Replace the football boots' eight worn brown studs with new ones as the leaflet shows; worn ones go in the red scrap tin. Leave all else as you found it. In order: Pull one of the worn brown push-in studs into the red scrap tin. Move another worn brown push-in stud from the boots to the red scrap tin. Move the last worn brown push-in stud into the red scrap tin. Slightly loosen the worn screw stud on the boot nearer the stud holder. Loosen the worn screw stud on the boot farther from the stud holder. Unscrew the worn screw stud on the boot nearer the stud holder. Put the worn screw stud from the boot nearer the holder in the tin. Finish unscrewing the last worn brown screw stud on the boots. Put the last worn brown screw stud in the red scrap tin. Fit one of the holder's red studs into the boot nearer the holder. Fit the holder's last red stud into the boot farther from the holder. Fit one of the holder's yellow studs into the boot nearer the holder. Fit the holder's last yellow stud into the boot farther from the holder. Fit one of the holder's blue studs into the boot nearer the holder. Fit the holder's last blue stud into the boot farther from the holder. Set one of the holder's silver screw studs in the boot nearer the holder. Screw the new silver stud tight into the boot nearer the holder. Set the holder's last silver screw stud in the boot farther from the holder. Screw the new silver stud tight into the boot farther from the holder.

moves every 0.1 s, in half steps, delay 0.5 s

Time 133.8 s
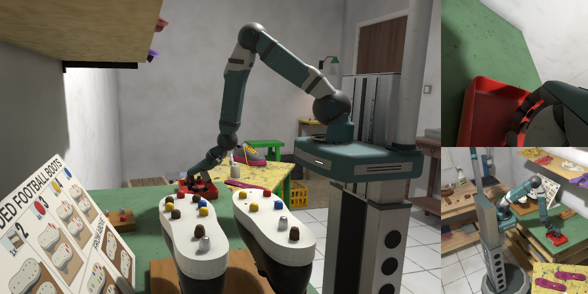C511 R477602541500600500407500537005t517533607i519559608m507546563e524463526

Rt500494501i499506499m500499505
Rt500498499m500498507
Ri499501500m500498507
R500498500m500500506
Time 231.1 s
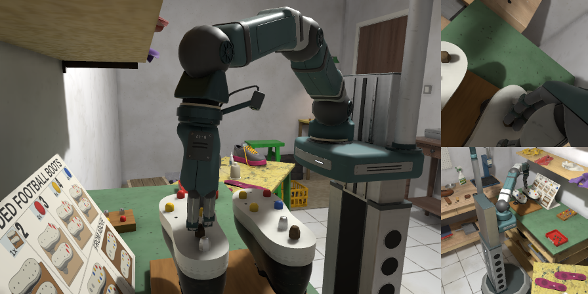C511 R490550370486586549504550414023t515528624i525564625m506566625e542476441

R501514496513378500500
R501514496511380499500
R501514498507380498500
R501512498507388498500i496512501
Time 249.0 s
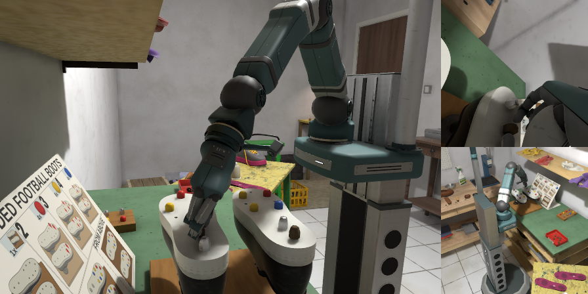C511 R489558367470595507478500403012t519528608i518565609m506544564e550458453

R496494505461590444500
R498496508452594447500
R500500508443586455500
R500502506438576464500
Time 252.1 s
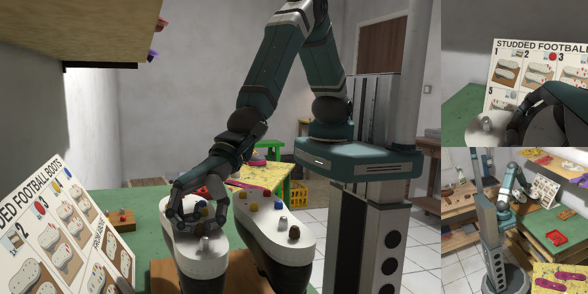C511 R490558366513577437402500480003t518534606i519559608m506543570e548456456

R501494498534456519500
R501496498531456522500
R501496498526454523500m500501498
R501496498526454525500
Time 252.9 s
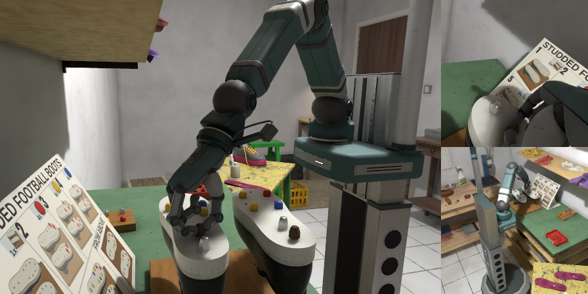C511 R490559367511598486423500437003t519534607i518559609m507544564e548458454

R503494499513456531500t500516490i504483489
R502494501508462528500t500517489i504482488
R502494501506474521500
hold
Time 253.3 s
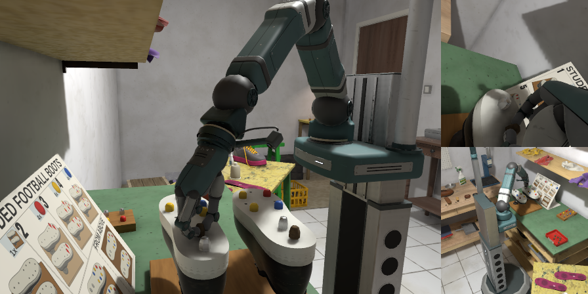C511 R490559367494600503448500415003t519534607i518559609m507545563e548459452

hold
R500494500499500502500
hold
hold
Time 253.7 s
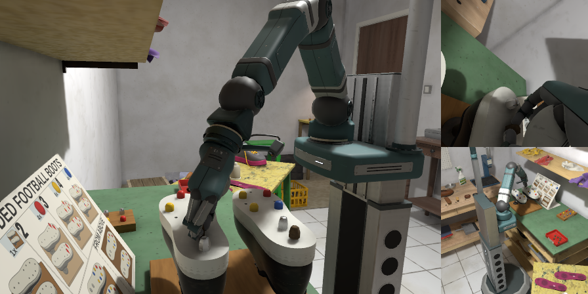C511 R489558367473596507475500403004t520534607i518559609m507545563e550458452

Rt500509495i502491495
Rt500501500i500499500
R499496502500500500500t500498500i500502500
Rt500495501i499505500
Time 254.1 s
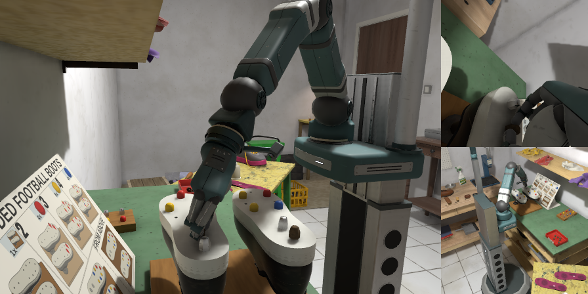C511 R489558367470595507478500402004t520534607i518558609m507545563e550458452

Rt499492501i499509499m500499503
Rt499495500i499507499m500499506
Rt498499498i499503499
Rm500500506
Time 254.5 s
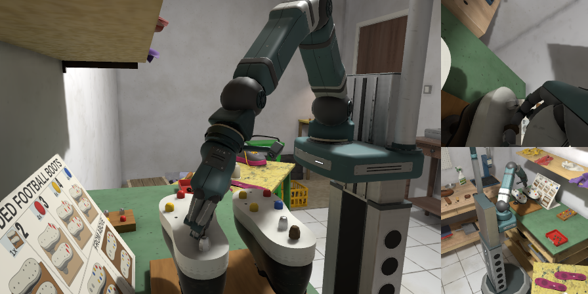C511 R489558367470595507478500403004t520533608i519558609m507545563e550458452

R500498500498510493500m500500505
R497496501493526481500m500499505
R497492503486548464500
R497492503476574450500
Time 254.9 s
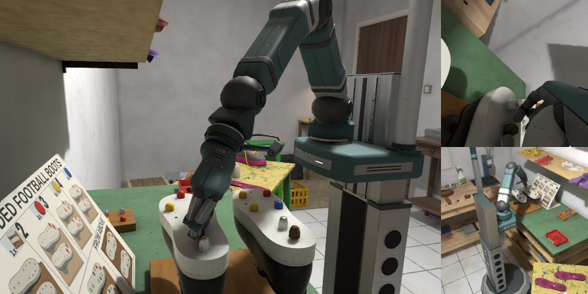C511 R489558367470595507478500402014t519527608i518567608m507544567e550458453

R496494505462588446500
R496498507452594447500
R500500508443588455500
R500502506438576464500
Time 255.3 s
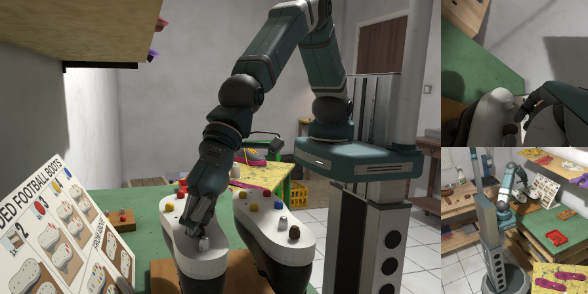C511 R489557367480598507466499406012t518528606i517566608m507544573e550458453

R500506506441558473500
R501510504453540483500
R499512504469522490500
R499512502
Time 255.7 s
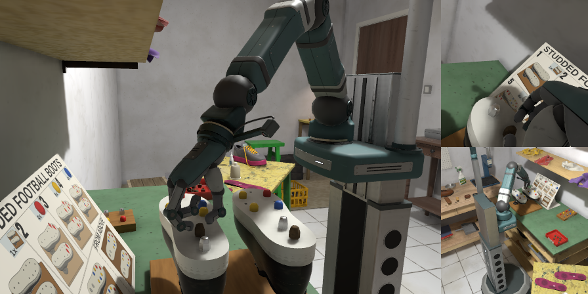C511 R490556367514597479417499444012t518528606i517566608m507543574e549457454

R500508500
R500504500
hold
hold
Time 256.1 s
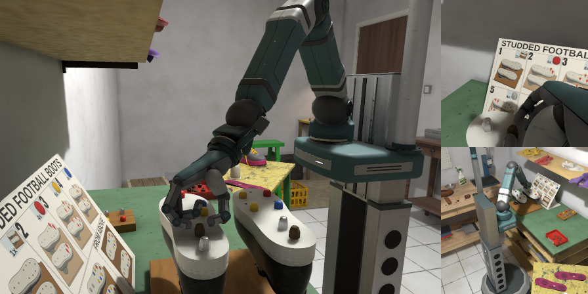C511 R490557366513579440402500478012t518528606i517566608m507543574e549455456

hold
Rt500505500i501495500
hold
Ri501495500
Ri500495500
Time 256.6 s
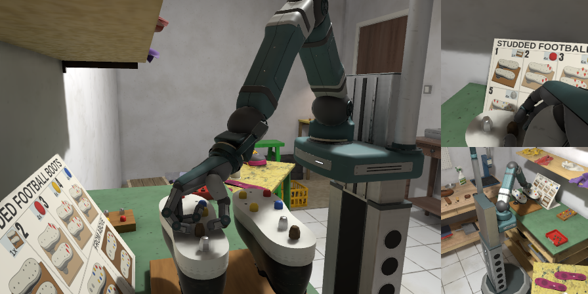C511 R490559366513577437402500480012t518528606i517566608m507543574e548456456

Ri500495500
Rt500501500i500497500
Rt500503500i500500499
Rt500504497i501494496m500500499
Rt501510494i502487493m500500497
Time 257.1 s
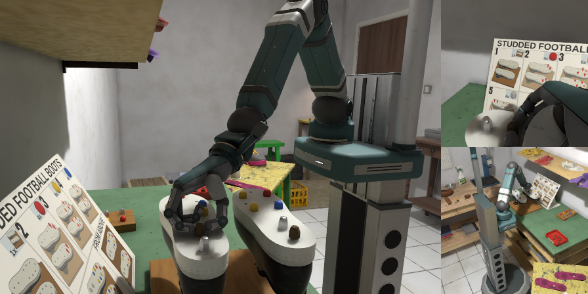C511 R490559366513577437402500480005t518533606i518561608m507543574e548456456

Rt502515491i504482489
R502498501506496502500m500500497
R503496499519486506500t502517491i504482489m500500497
R501494498531476510500m500500497
R501492498538468512500m500500497
R501494496539464516500t502517490m500500497
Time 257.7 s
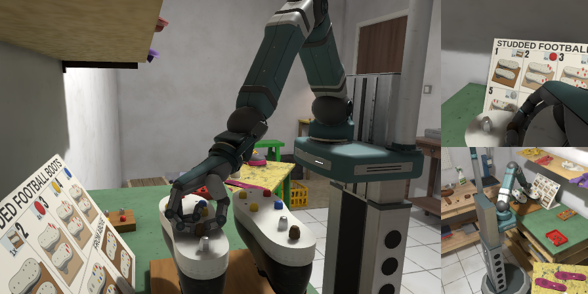C511 R490559366513577437402500480003t518534606i518559608m507543573e548456456

R501494496536460518500
R501494498534456519500m500500497
R501496498533454523500
R501496498528454523500
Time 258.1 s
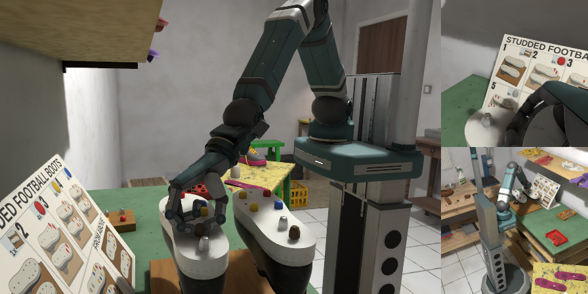C511 R490559367515586451405500469003t518534607i518559609m507543568e549456456

R503496499524454524500m500501498
R503496499521454526500
R503496499521452527500
R503496499518452529500
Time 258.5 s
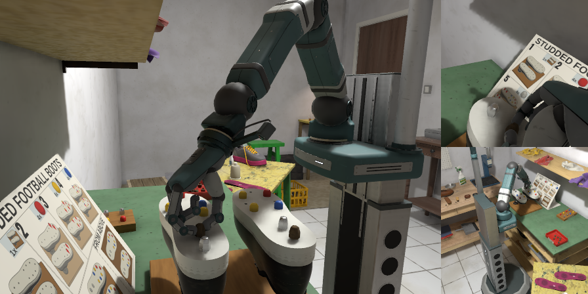C511 R490559367514597480418500443003t519534607i518559609m507543565e548457454

R503498499516454530500
R504498499512458529500t500516490i504484489m500501500
R504498499510464528500t499511493i503487492m500501499
R502500501506474521500t499508495i502490494
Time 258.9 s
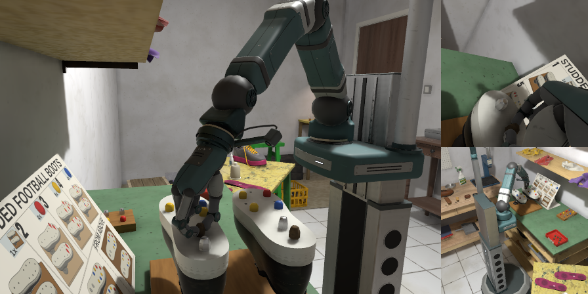C511 R490558367499600500441500419003t519534607i518559609m507544563e548459453

Ri502491495
R499500502501496503500
R499500502500500500500t499511494i502489494m500500501
Rt499510494i501490494
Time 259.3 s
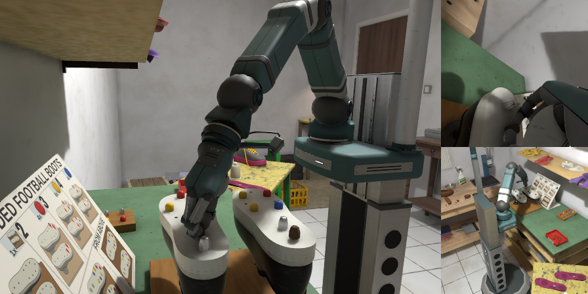C511 R489558367477597507469500405003t519534607i518558609m507545562e549458452

R500496500t499512493i501488493
R499488502t501513493i502486492
R499478502499504497500t500512493i502488493
R500474500498510493500t500511494
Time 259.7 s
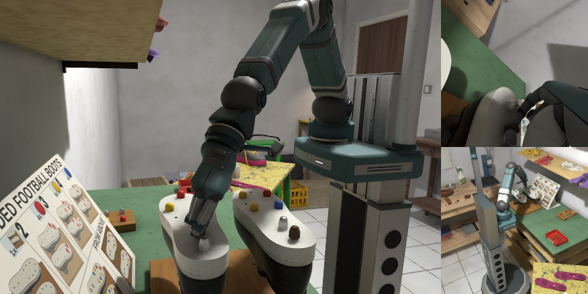C511 R489558367470595507478500402004t519533607i519558608m507545562e550458453

R500472500497514489500t500508496i502491495
R498472499497518484500
R497474518496520486500
R493480548496516492500
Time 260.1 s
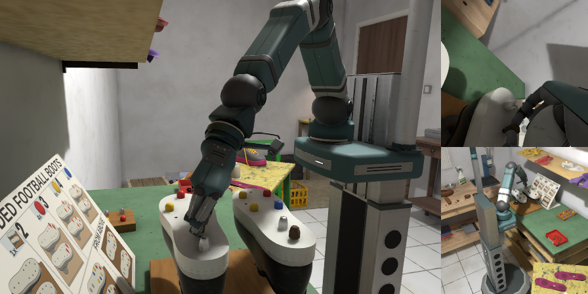C511 R489556367470595507477500403004t518533607i518558609m507545563e550457453

R490484579499514497500
R486486598499516497500
R481490609499518497500t501509495
R477494612501520498500t501511494i502489493
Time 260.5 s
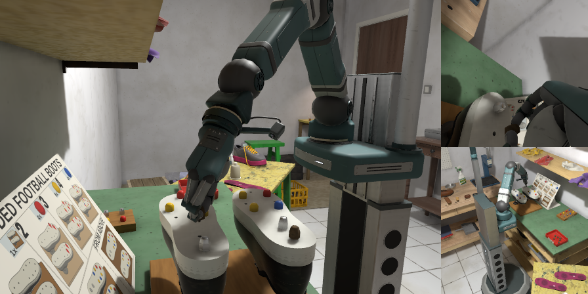C511 R489551367479598507467500406004t517533607i518558609m507545563e551456454

R477498614501520498500t501512493i502487492
R479502615499522497500t502514492i503486491
R479506615499524497500t502516491i504484490
R479510615499524497500t502518489i504483488
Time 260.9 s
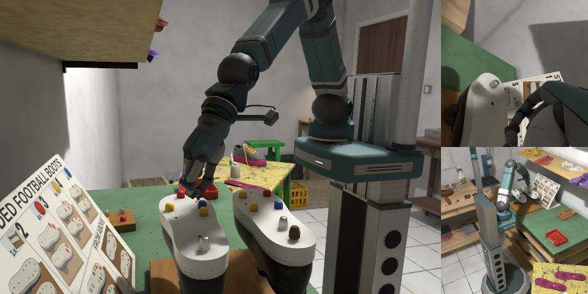C511 R488548384483598508456499410004t517533607i518558609m507545563e553449463

R479514615501524498500
R481516615499526497500
R483520616499528497500i504483489
R483522614499528497500
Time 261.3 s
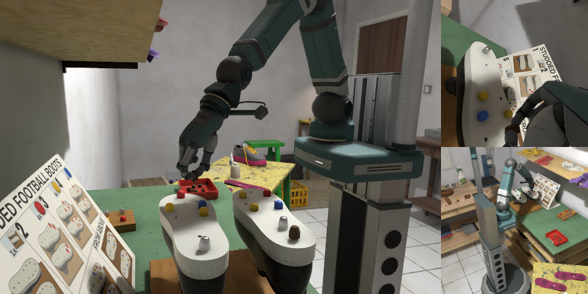C511 R484548407485599509443499418004t518533607i518558609m507545563e556442474

R485524615499528497500
R487526615499528497500
R491530615499530497500
R493532615499530497500
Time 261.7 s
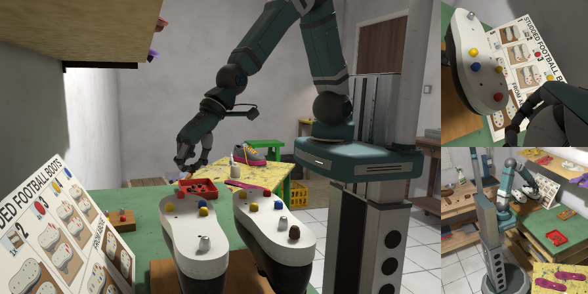C511 R481550430489599509429499430004t518533607i518558609m507545563e559439483

R493534615499532497500
R495536616498532499500
R498538615498532499500
R500540613498532499500
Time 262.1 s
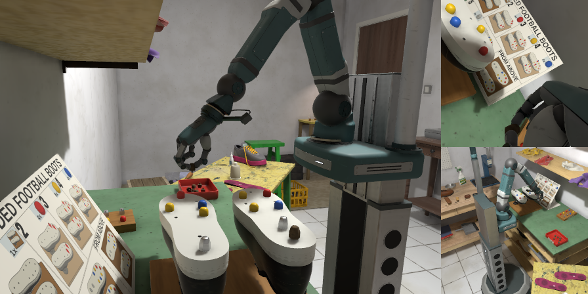C511 R479556453492599510416499445004t518533607i518558609m507545563e559438490

R500542613498534499500
R500544613496534499500
R500544613496534499500
R502544614498534499500
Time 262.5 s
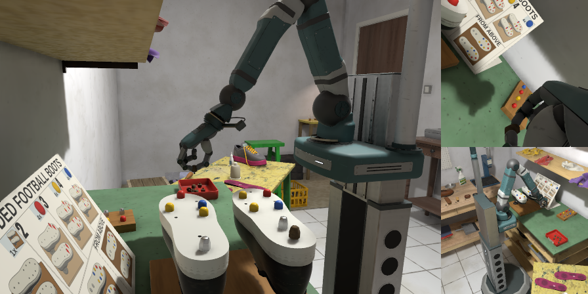C511 R479563475496600508406499466004t518533607i518558609m507545563e557438495

R502544614498534499500
R503544612498534499500
R500544613497534501500
R496544614497534501500
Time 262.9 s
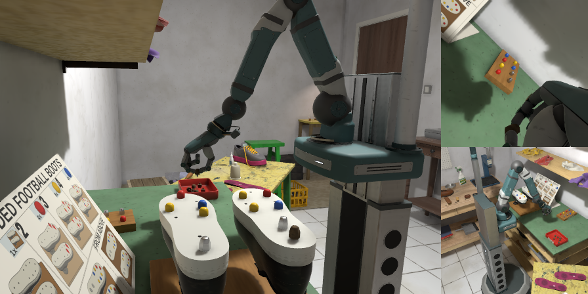C511 R480571497499600506401499489004t518533607i518558609m507545563e550440500

R493542615497534501500
R489538616497532501500
R485532608497528501500
R483526595498522499500
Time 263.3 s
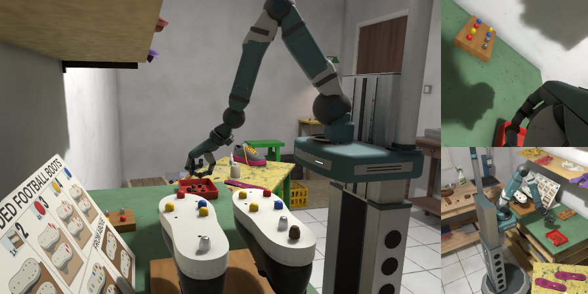C511 R481580518500600504401500514004t518533607i518558609m507545563e542445509

R482518576500516500500
R484510558499512502500
R491506537t502516491i504484490
R496502520t501512493i502488493m500500499
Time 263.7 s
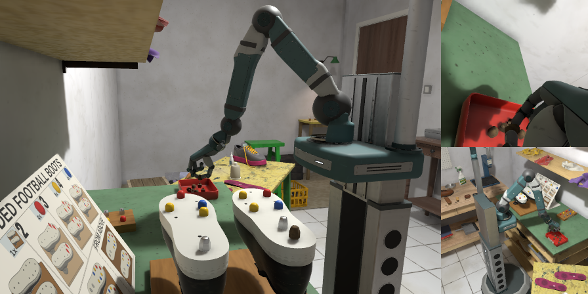C511 R479589540500600501407500536004t518533607i518558609m507545563e535452521

R500500506500500500500t501508495i502491495
R499500502500500500500
R500500500
R501508496t500507496i501493496m500500501
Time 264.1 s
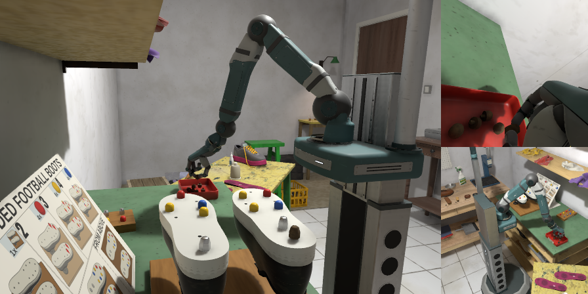C511 R476592554500600500412500547004t518533607i518558609m507545563e532457529

R504522489500498500500t500505497
R504534489i501494497
R502538494t500504497i501495497
R501532498t500504498
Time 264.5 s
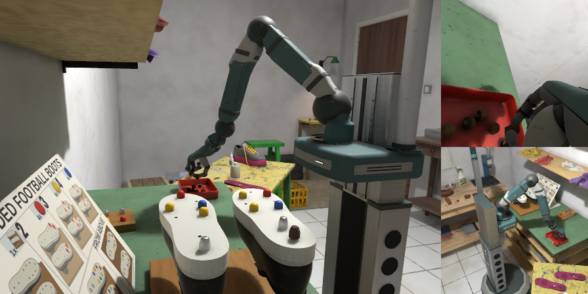C511 R476592556500600500412500547004t518533606i518558609m507545562e532458530

hold
Ri501495498
R500500500t500503498m500499501
Ri501496498
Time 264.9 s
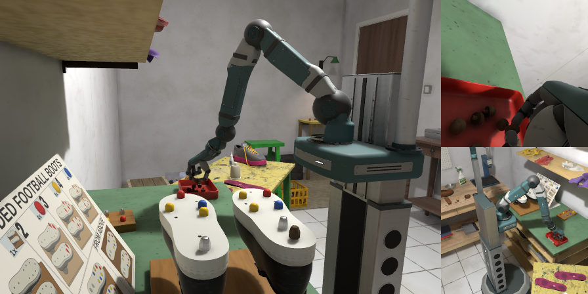C511 R476597554500600500411500546004t518533606i518559609m507545563e529460531

Rt500502499i500498499
Rt500500501i499500500m500501499
Rt500498500i500502500
Rt500495500i500504500
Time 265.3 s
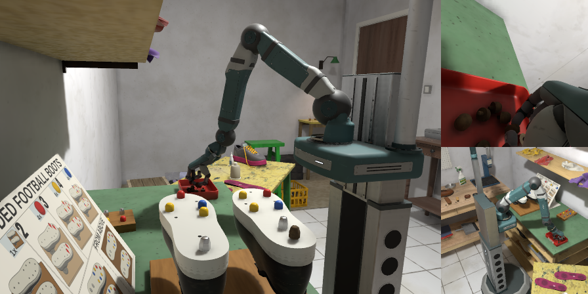C511 R476600554500600500411500546004t518533606i518559608m507545563e527463532

Rt499493499i499508499m500499503
Rt500496500i499506499m500498507
Rt500499500m500498507
Rm500499507
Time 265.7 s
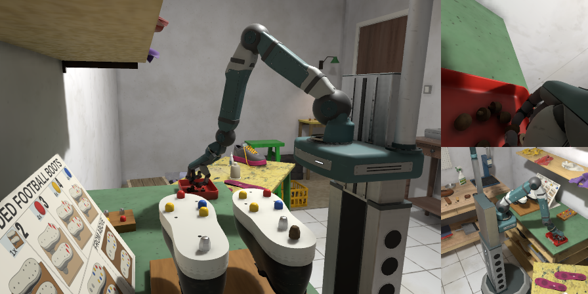C511 R476600554500600500411500546005t518533607i518559609m507545563e527463532

R500494500m500500505
R500484500
R500470500
R500458500m500500501
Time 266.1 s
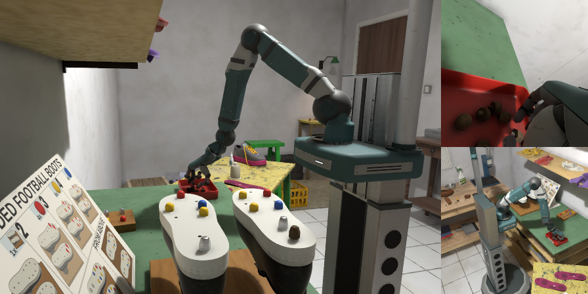C511 R476600554500600500411500546014t517527606i517566608m507544567e527463532

R505456485500496500500i500499500
R516462457500492500500
R523464427500486500500
R527462408500482500500
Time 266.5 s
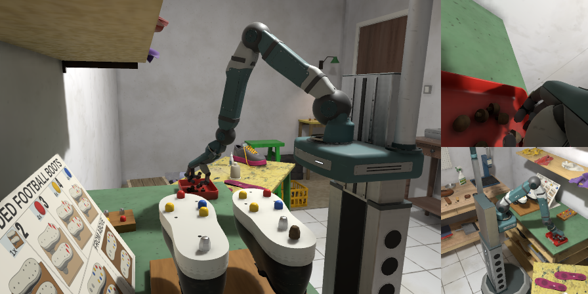C511 R476599554500600500411500546013t518527606i517567608m507543573e528462531

R526458397500478500500
R523456392500476500500
R520456389498474499500
R516456388498472499500
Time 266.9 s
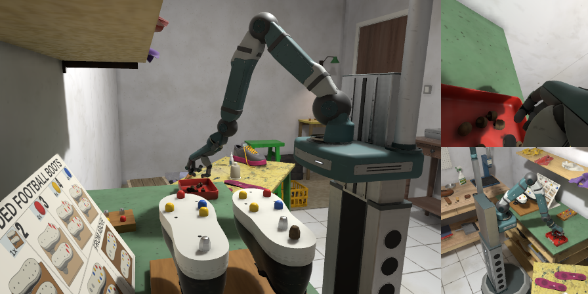C511 R478590548500600500410500543012t518528606i517566608m507543574e533455527

R514456387498470499500
R514458387498470499500
R513460385498468499500
R514460383498468499500
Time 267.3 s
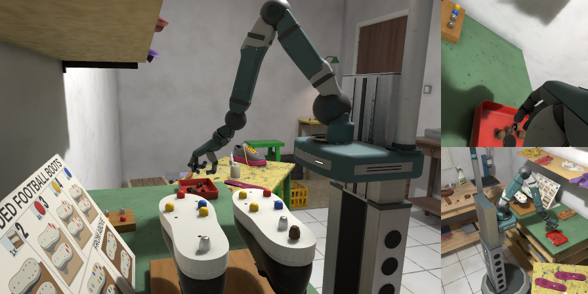C511 R483581528499600501404499528012t518528606i517566608m507543574e540447516

R514460381498468499500
R516462381498468499500
R518464382498466499500
R519464380498466499500
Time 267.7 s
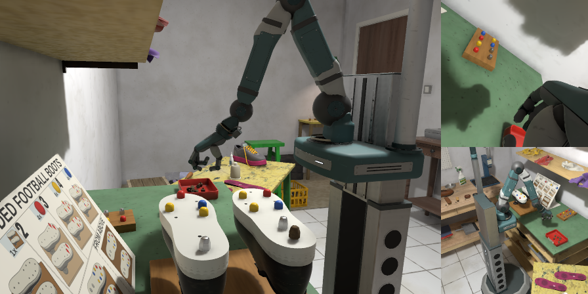C511 R486572506499600501400499507012t518528606i517566608m507543574e551440505

R519466378498466499500
R523468379498468499500
R525470380498468499500
R527472381498468499500
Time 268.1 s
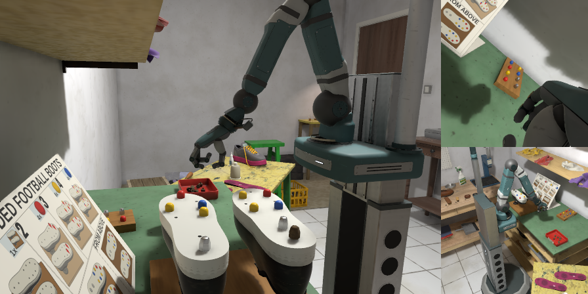C511 R489564484499600500401499484012t518528606i517566608m507543574e561436499

R531474380498468499500
R533476380498470499500
R537480382498470499500
R539482380498472499500
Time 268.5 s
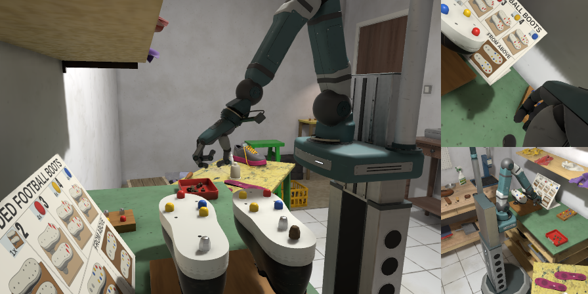C511 R493557461500600500408500462012t518528606i517566608m507543574e568435495

R541484381499472497500
R543486382498474499500
R547488385498474499500
R548490385498474499500
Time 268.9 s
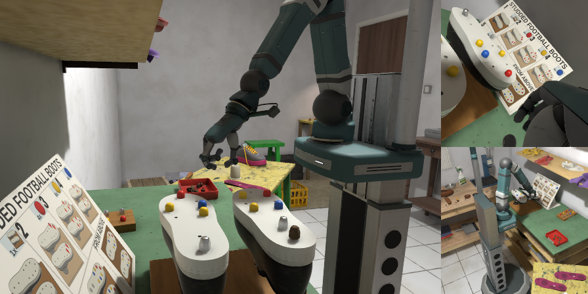C511 R498552438499600500418500443012t518528606i517566608m507543574e570435492

R548492385500476500500
R551496384500476500500
R551498384498478499500
R552502386498480499500
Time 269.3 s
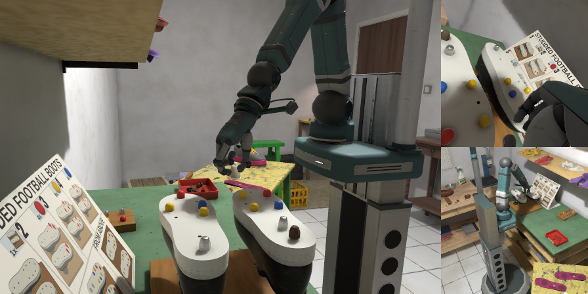C511 R506549415500600500431500428012t518528606i517566608m507543574e568436486

R547504395498482499500
R542504406498484499500
R532504424498488499500
R524504443498492499500
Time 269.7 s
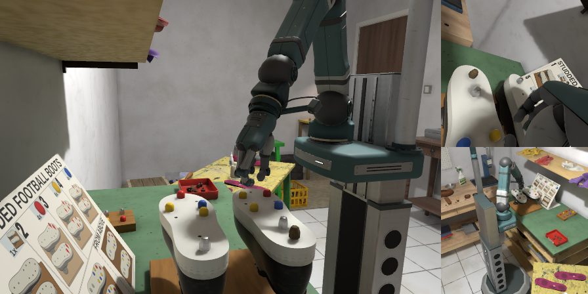C511 R515548392500600501445501417012t518528606i517566608m507543574e567439476

R515504465
R509502484
hold
hold
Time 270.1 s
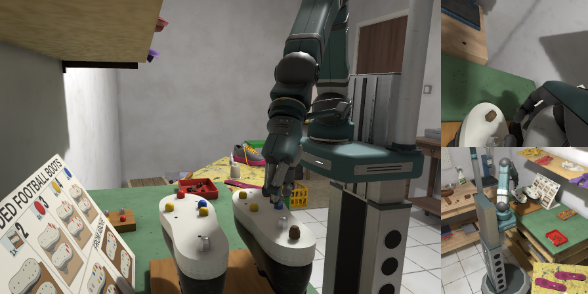C511 R523548372500600501455500411012t518528606i517566608m507543574e566444465

hold
R500502500490516491500
R499504502479534481500
R498506506472542476500
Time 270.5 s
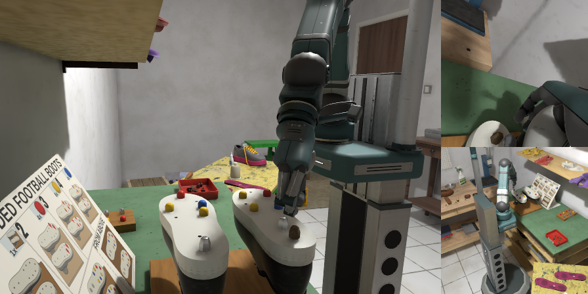C511 R526549366500600500458500409012t518528606i517566608m507543574e565446460

R496506505472542475500
R497508503472540475500
R499508504470540474500
R501508504471538472500
R499506504469538471500
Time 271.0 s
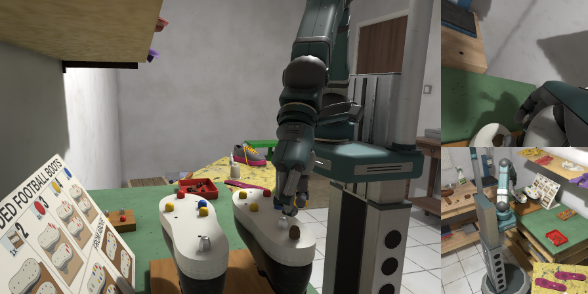C511 R526549365506600493447497415012t518528606i517566608m507543574e565446460

R499508504469536471500
R499512504471532472500
R499522502483520482500
R499532502
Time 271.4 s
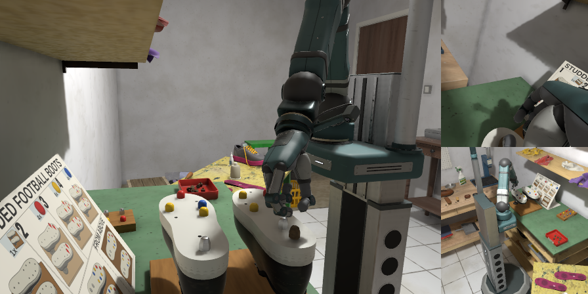C511 R526551365518593469424493435012t518528606i517566608m507543574e565445462

R500534500498502499500
R500528500
R499514502500500500500
R499506502
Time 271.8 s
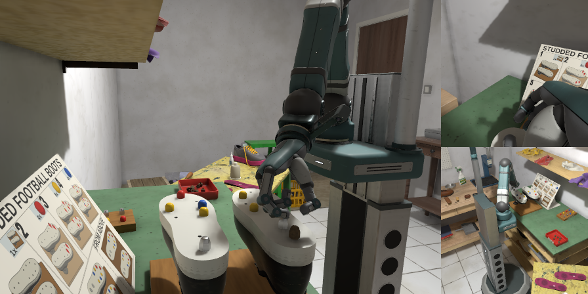C511 R527552365525579444409498458012t518528606i517566608m507543574e564446461

hold
hold
Rt500505500i501495500
R500498500
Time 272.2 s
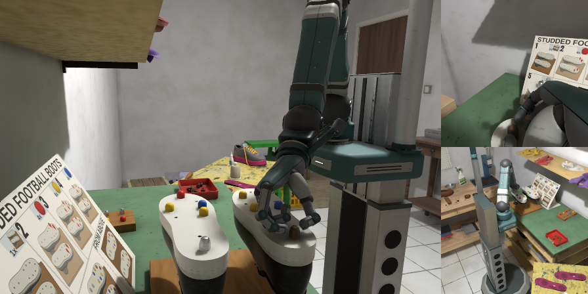C511 R527558365525576440408500461012t518528606i517566608m507543574e562449457

Ri501495500
Rt500502500i500495500
Rt500502500i500495500
Rt500502500i500498500
